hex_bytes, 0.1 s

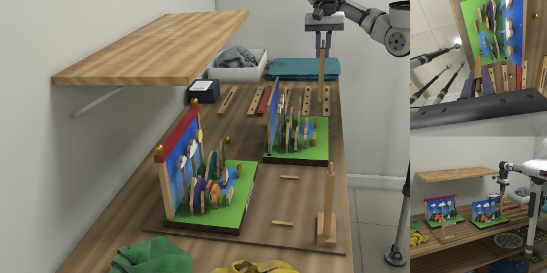R 334 349 1185, -1 100 -1, -96 -1 26, 15. Base. Camera 635, -4 45 89, 100 9 0

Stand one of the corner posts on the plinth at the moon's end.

72A8C7817800800800FFF800800800
